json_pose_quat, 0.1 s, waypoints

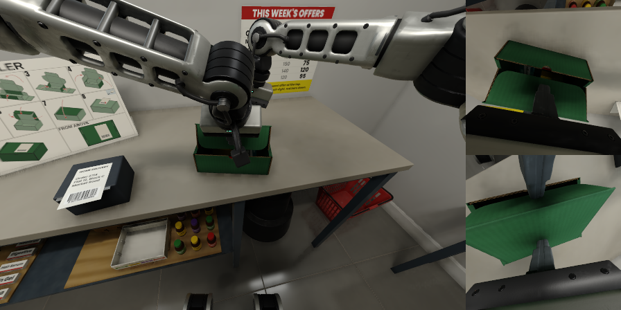R 536 -14 127, 8 26 -96, 4 96 26, 0. L 442 2 127, 53 -2 -85, 4 100 0, 0. Base. Head 0 42. Camera 123 0 363, 74 0 -67, 0 -100 0
{"right": {"position": [0.536, -0.014, 0.127], "rotation": [0.039, 0.027, 0.990, 0.131], "gripper": 0.000}, "left": {"position": [0.442, 0.002, 0.127], "rotation": [0.274, 0.019, 0.961, -0.006], "gripper": 0.000}, "base": [0.000, 0.000, 0.000], "head": [0.002, 0.735]}

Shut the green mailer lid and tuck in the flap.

{"right": {"position": [0.529, -0.014, 0.115], "rotation": [0.036, 0.026, 0.990, 0.130]}, "left": {"position": [0.444, 0.002, 0.103], "rotation": [0.275, 0.010, 0.961, -0.003]}, "head": [0.015, 0.735]}
